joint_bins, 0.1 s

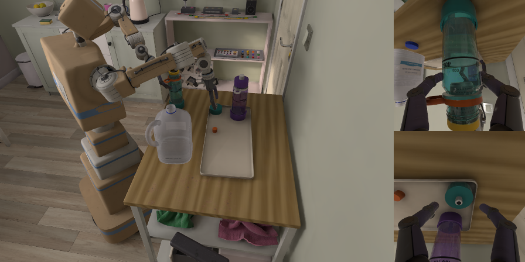R joints 114 23 -123 74 -73 10 95, 527 -325 67, 18 -18 -97, 72 70 0, 81, tips 0 -49 146, 0 49 147. L joints 111 4 -114 108 -14 -21 28, 389 -147 145, 30 -78 -54, 94 35 1, 65, tips 0 45 146, 0 -37 146. Torso joints 392. Base. Camera -199 -1179 847, 43 62 -66, 81 -59 -3

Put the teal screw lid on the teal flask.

125 128 128 128 130 126 129 165 128 128 128 128 128 128 128 128 128 128 128 128 128 102 128 128 128 128 128 128 128 128 128 128
